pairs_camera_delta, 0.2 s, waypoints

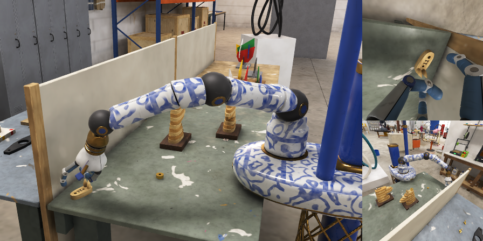R -306 197 1086, -34 76 55, -71 -60 38, 87, tips 0 28 104, 55 31 147, -55 31 147. Base. Camera 627, 3 -94 -35

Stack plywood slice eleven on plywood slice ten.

position x=-1 y=+30 z=+10 rotation rx=+0.6 ry=-0.1 rz=+0.4 grip=+1 thumb thumb_x=+0 thumb_y=+0 thumb_z=-3 index index_x=+0 index_y=+0 index_z=+0 middle middle_x=+0 middle_y=+0 middle_z=-1 | base forward=+0 left=+0 turn_left=+0.0
